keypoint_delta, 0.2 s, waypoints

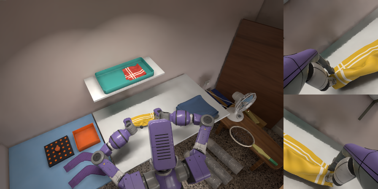R 82 1260 881, -7 98 18, -34 -19 92, 0, tips 15 39 125, 20 52 126, 4 52 126, -13 47 121. L -146 1261 796, -7 98 18, 34 19 -92, 0, tips 18 -43 123, 24 -56 126, 4 -52 124, -12 -48 122. Base. Camera 1329, -3 74 67, 100 3 0

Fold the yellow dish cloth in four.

R504500505502502496499500504t504532484i499480491m501490495r500500500 L504500505501500501501499501t501475487i495521491m500506497r500500500 B497505501
